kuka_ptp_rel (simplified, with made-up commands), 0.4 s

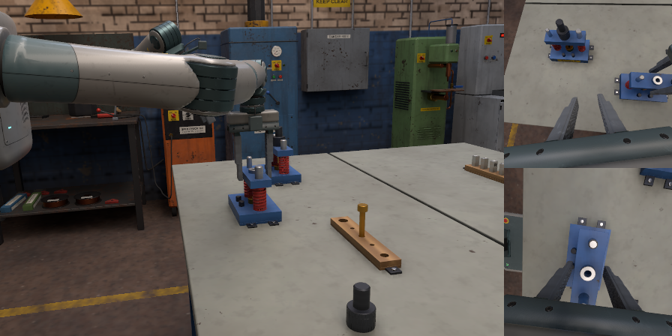R joints 82 -4 -85 67 -100 92 -20, 645 128 106, 0 0 -100, 100 -1 0, 66. L joints 76 62 -62 131 -109 100 75, 554 340 233, 41 8 -91, 21 -98 1, 42. Torso joints 749. Base. Camera 406 -967 398, 20 95 -24, 98 -22 -3

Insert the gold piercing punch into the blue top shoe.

R: PTP_REL {A1 1.21, A2 0.00, A3 0.66, A4 0.12, A5 0.89, A6 1.05, A7 0.06}
R: GRIP(65.9)
L: PTP_REL {A1 -0.02, A2 0.00, A3 -0.01, A4 -0.11, A5 -0.02, A6 -0.05, A7 -0.09}
